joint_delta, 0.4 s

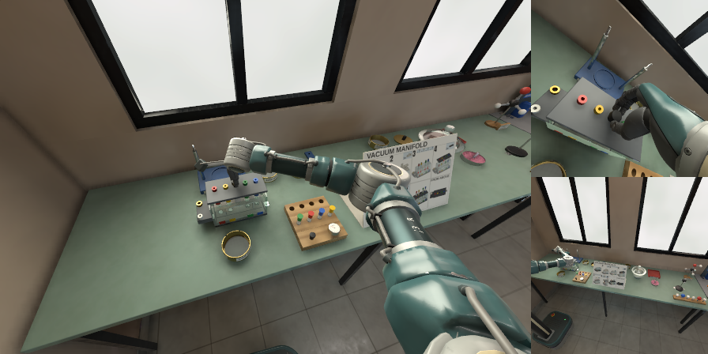R joints 71 28 -80 92 41 -72 64, 626 -14 185, 0 1 -100, 100 6 0, 17, tips 15 30 124, 24 63 125, 6 62 125, -10 43 56, -22 42 51. Torso joints 780. Base. Head -12 46. Camera 134 -20 703, 68 -14 -72, -21 -98 0

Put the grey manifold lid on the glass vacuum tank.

R486498496492487513502485t502526490i497485494m499489495r500499500l501499500 B500500500
